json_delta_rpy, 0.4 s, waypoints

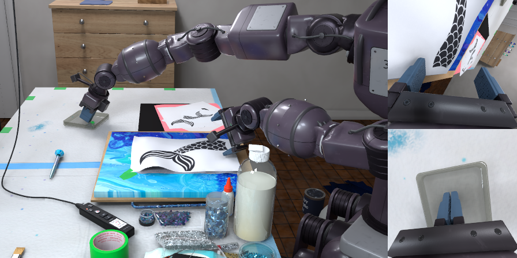R 434 -950 23, 19 -43 -88, -91 -42 1, 2. L 357 -418 95, -23 -73 -64, -20 -61 77, 93. Camera 1321 270 607, -71 -59 -39, -65 76 3

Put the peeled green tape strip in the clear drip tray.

{"right": {"position": {"x": 0.5, "y": 0.8, "z": -5.0}, "rotation": {"roll": 0.3, "pitch": 0.1, "yaw": 0.1}, "grip": 0.34}, "left": {"position": {"x": 0.1, "y": -0.6, "z": -1.0}, "rotation": {"roll": 0.0, "pitch": 0.1, "yaw": 0.0}, "grip": 1.00}}
